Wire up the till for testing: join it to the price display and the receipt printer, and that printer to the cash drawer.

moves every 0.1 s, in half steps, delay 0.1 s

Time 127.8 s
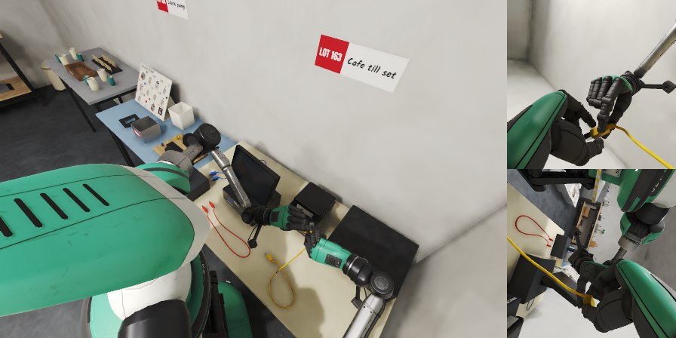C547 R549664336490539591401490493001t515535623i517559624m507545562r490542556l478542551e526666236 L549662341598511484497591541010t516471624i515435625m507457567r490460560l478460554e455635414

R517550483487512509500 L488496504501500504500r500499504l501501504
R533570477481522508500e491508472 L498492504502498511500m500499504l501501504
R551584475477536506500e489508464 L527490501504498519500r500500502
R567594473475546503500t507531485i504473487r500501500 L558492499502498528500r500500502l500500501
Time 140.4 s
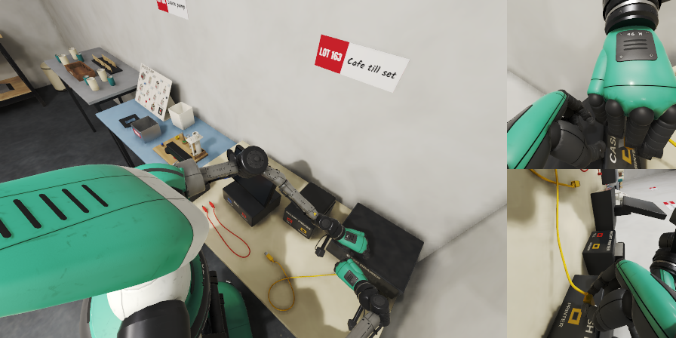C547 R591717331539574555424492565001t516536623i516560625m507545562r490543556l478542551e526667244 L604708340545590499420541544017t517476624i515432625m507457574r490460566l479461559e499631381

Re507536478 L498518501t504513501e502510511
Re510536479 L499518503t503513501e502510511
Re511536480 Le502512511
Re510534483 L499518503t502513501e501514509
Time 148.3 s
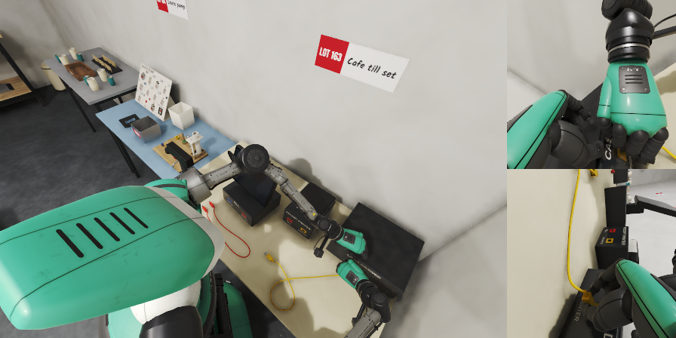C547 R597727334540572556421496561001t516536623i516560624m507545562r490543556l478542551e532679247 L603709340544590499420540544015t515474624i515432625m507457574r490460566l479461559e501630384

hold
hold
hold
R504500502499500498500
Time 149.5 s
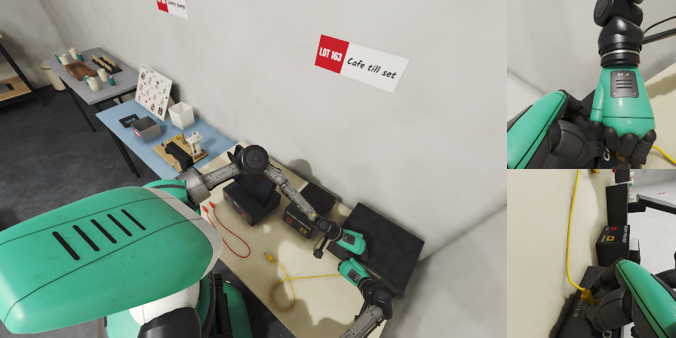C547 R599726335540573555420497561000t518538623i516561625m507545562r490543556l478542551e533675253 L603709339544590499420540544014t514473625i515432625m507457574r490460566l479461559e501631384

hold
hold
hold
R507500507t501527487i505472486 L503512501
R504500502t500520492i503479491 L500514500t503504501
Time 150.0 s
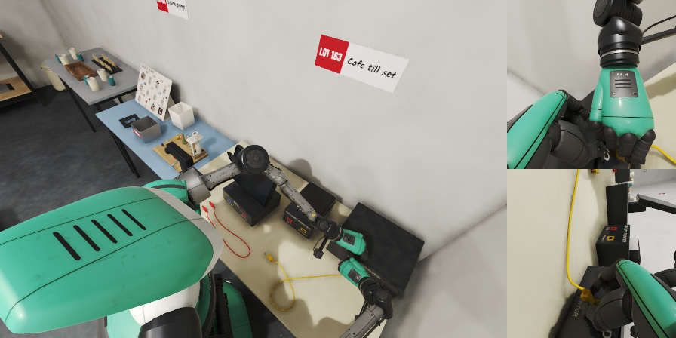C547 R599726335540573555420498560000t519538623i516561625m507545562r490543556l478542551e533675253 L603709339544590499420540544014t515473624i515432625m507457574r490460566l479461559e501631384

Rt500507498i501492498 L500516500t503505501
R505500504t501500500i501500500 L502518499
R501500502502502499500t501499500i501501500
R495502496501504497500t500499500i500501500
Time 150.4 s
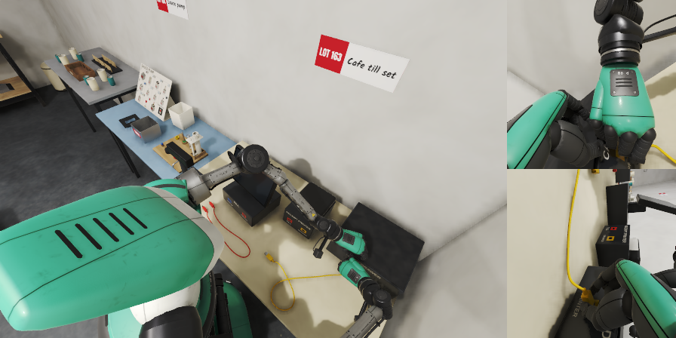C547 R598726335540573555421498561002t519537623i516562625m507545562r490543556l478542551e533676251 L603710339544590499420541543013t515473624i515432625m507457574r490460566l479461559e501631384

R486504487502506496500t499498500i500502500 Lt503507501
R480502482504508495500t496495501i499500500m500499508r500498507l501498506
R483502483504506495500t496502500i499497499m500499511r500497509l501497508
R489502488502504496500t498510497i501489497m500499508r500498506l501498505
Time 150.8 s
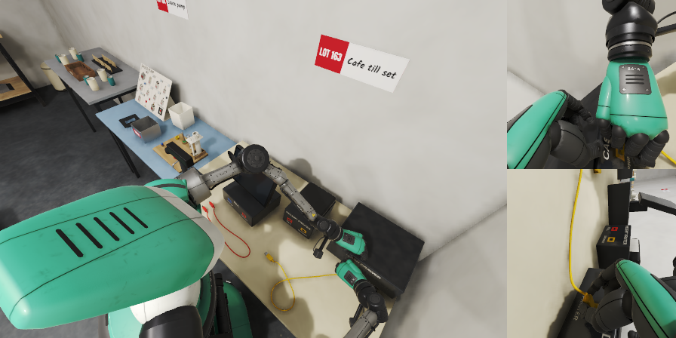C547 R596726333545571555423499564006t518533623i516564625m507544564r490542558l478541552e530682242 L603710339544590499419540543014t515473624i515432625m507457574r490460566l479461559e501630384

R495502496t501520493i503481493m499500500r500500499l500500499 Lt503507501
Rt500499501i500502501m499500503r500500502l500500502
Rt500501500i499500500m500500501r500500501l500500501 Lt503508502
Rt500502500i500498500m500500499r500501499l500501499
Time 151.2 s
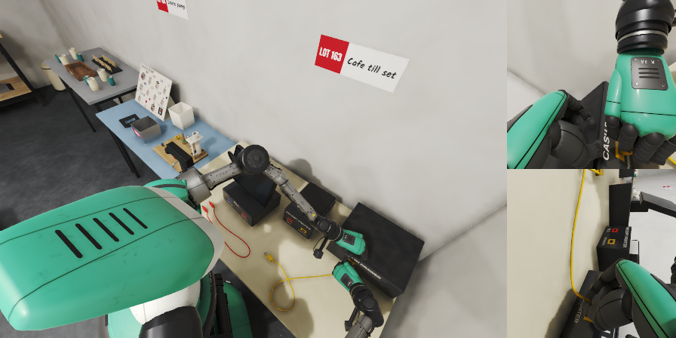C547 R594726331547569554424500566000t516539622i517557623m506543571r490540563l479539557e528685238 L603710339544590499420540544014t515473624i515432625m507457574r490460566l479461559e501630384

Rt500505498i501494498r500500497l501500497 L500516500
Rt500506498i501494498m500500497r500500497l501500497
Rt500507498i501494498m500500497r500500497l501501498
R503502501i501494498m500500497l500500498
Rt500507498i501493498m500500497r500500497l500500498
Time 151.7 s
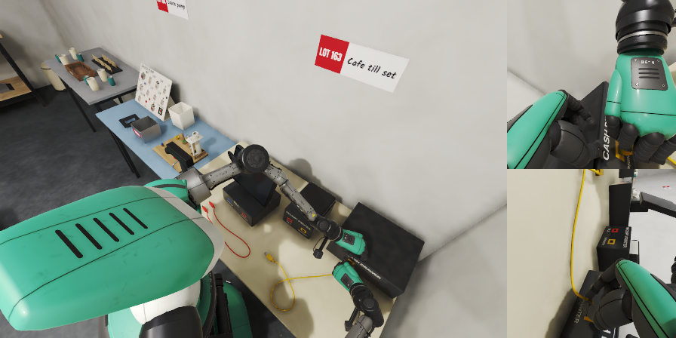C547 R594726331547569554424500565000t516539622i516557624m506544569r490540561l479540555e528685238 L603710339544590499420540544014t514473624i515432625m507457574r490460566l479461559e501630384

Rt500508498m500500497r500501497l500500498
Rt500508497i501491497m500500497l500501498
R508502504t500509497m500500497 Lt503509501
R511500509t500510496i501490496m500501498r499501499l500501499
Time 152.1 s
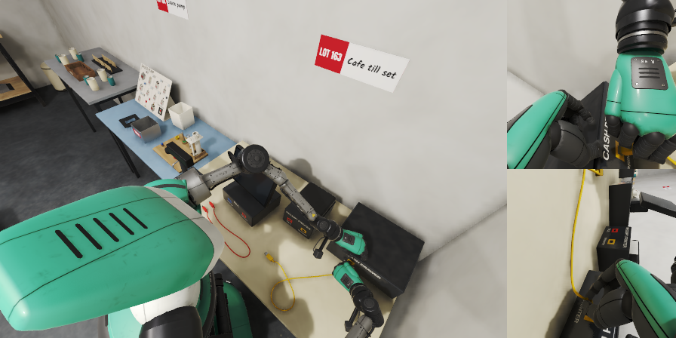C547 R594726331547569554424500565000t516540623i516557624m506544565r490541557l479540552e528685238 L603710339544590499420540544014t514473624i515432625m507457574r490460566l479461559e501630384

R514498513t500511496i502488496m500501498r499501499l500501499
R517496515t500514495i502486495 Lt503509502
R520496515t501516494i503484494r500501499
R521498517t501518492i503482492
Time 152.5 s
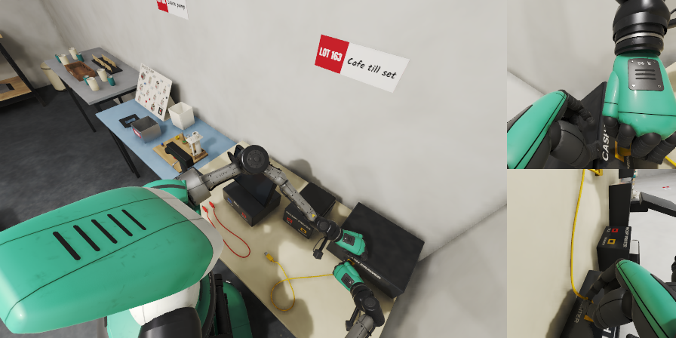C547 R594726331547570554424500565000t517541623i516557624m506545563r490542556l478541551e529684240 L603710339545590499420540544014t513473624i515432625m507457574r490460566l479461559e501631384

R520498518t501519492i504481492
R516500516t501520491i504480491 Lt505509502
R517504517
R516506516
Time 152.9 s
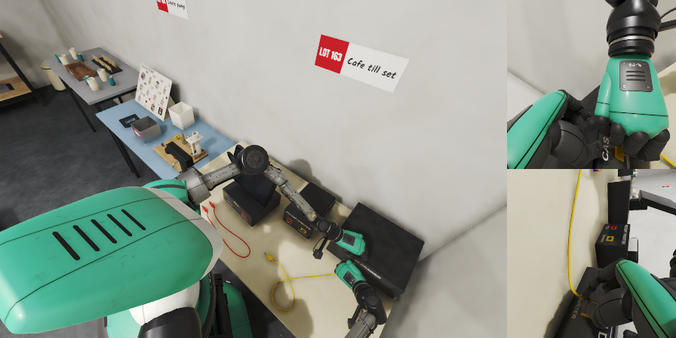C547 R596725333547570554424500565000t520541623i524556624m506545563r490543556l478542551e530683242 L602710339545589499420541544014t513473624i515432625m507457574r490460566l479461559e501631384

R522500521
R523500523 Lt502502500
Lt498495499
Lt497494499
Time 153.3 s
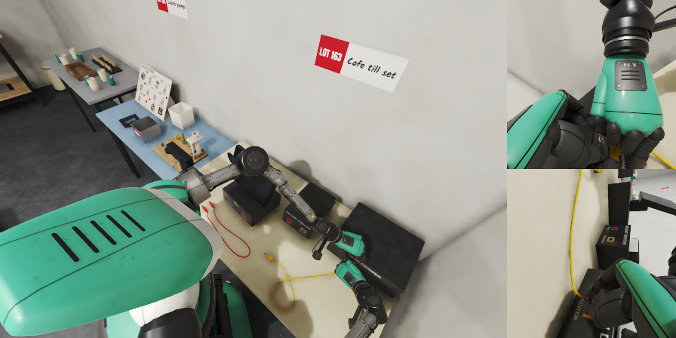C547 R596726333546570554423500564000t517541622i516557624m506545562r490543556l478542551e530682243 L602711338544590499420540544022t518481626i515432625m507457574r490460566l479461559e501632384

Lt498495499
hold
hold
hold
